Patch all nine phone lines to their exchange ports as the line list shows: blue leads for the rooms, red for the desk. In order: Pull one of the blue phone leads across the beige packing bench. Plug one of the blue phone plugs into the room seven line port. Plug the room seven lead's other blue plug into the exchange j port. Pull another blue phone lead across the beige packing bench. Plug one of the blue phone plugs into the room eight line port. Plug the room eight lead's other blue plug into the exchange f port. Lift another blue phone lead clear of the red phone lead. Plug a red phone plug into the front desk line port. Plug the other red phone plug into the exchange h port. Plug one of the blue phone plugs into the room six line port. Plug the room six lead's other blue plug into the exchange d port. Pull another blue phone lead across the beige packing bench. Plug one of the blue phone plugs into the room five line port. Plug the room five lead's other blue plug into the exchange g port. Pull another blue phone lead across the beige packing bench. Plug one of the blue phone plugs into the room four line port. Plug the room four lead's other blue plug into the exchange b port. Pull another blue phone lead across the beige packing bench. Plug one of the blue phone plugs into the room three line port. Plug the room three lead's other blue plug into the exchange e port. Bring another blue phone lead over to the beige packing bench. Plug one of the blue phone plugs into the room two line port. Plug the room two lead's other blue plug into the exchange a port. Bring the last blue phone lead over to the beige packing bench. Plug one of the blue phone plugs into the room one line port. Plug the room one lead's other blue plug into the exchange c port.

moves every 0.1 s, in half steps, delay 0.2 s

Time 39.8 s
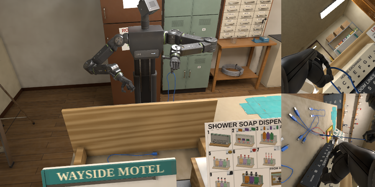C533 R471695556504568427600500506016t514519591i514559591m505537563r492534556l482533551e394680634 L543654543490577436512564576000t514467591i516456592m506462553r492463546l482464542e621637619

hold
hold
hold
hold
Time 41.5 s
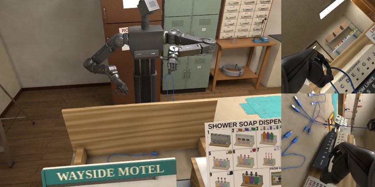C533 R453701556480569430596499472016t514519591i514559591m505537563r492534556l482533551e393682647 L536655539489577437513564576000t514467591i516456592m506462553r492463546l482464542e615638612

R419530502500550502500 L426508450t502485491i502513491e431498439
R441520503500536502500 L416510445502506500500t503483489i503515489e421500438
R468512502500522502500 L407510440500506500500t504481487i504517487e413504439
L401510437500508500500t504480485i504518485e405508442
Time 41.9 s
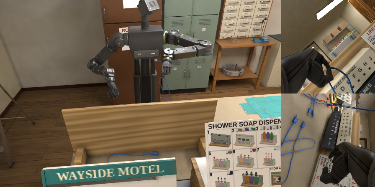C533 R438707556460569439583500444016t514519591i514559591m505537563r492534556l482533551e397688656 L524657530488578438515563576000t514467591i516456592m506462553r492463546l482464542e605638602

L403510437500508500500t504478483i505520483e402504447
L407510440500508500500
L416508445500506500500
L425506452500506500500
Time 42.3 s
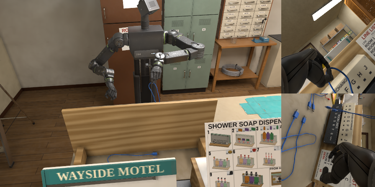C533 R436707556456568441580500440016t514519591i514559591m505537563r492534556l482533551e398689657 L507659518486578440519562576000t514467591i516456592m506462553r492463546l482464542e589639592

L435506459
L444506465500504502500
L455504470500504502500e443498487
L467504478
